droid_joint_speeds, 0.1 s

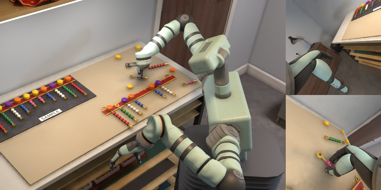R joints 136 91 -127 125 -139 119 -74, 441 -393 25, 0 0 -100, -4 -100 0, 20, tips 13 23 105, 17 55 106, 4 57 105. L joints 137 111 -95 123 115 -98 87, 476 373 181, 0 0 -100, -96 -29 0, 81, tips 13 10 103, 18 -89 104, 3 -90 105. Torso joints 132. Base. Camera 485 1325 1227, -3 -79 -61, -100 -3 9

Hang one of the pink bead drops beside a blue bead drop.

[0.00, 0.00, 0.00, 0.00, 0.00, 0.00, 0.00, 0.86, 0.000, 0.000, 0.000, 0.000, -0.015, 0.001, 0.000, -0.013, 0.000, 0.00, 0.00, 0.00, 0.00, 0.00, 0.00, 0.00, 0.00, 0.000, 0.000, 0.000, 0.000, 0.000, 0.000, 0.000, 0.000, 0.000, 0.000, 0.000, 0.000, 0.00]
